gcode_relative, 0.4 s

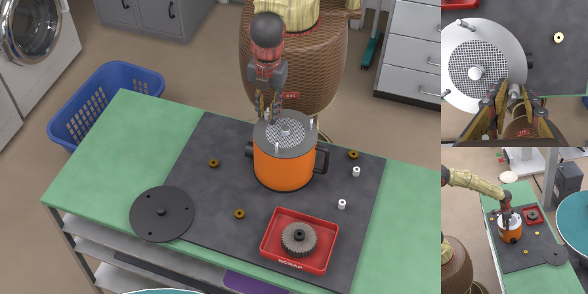R 490 -62 1049, 0 0 -100, -29 -96 0, 26. Base. Camera 1472 -16 2124, -62 -12 -78, -10 99 -7

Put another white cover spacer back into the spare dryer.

G91 G1 X0.8 Y0.9 Z43.0
